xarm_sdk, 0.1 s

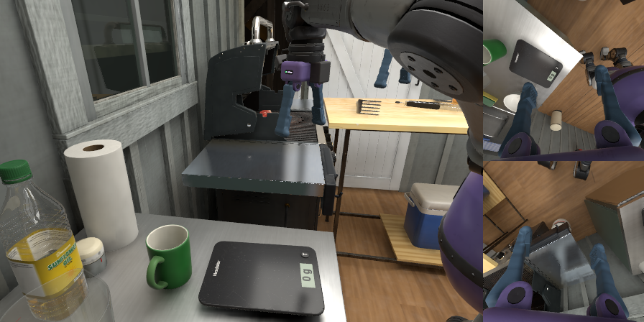R 371 64 325, 0 0 -100, 0 100 0, 100. L 343 422 275, 0 0 -100, 11 -99 0, 100. Camera -59 832 436, 77 -51 -39, -56 -83 -2
right.set_servo_cartesian([371.1, 63.9, 324.7, 180.0, 0.0, -180.0])
right.set_gripper_position(850)
left.set_servo_cartesian([342.9, 422.4, 275.4, 180.0, 0.0, 6.4])
left.set_gripper_position(850)

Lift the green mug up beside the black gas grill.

right.set_servo_cartesian([371.1, 64.0, 324.6, 180.0, 0.0, -180.0])
left.set_servo_cartesian([347.4, 448.1, 267.4, 180.0, 0.0, 14.9])
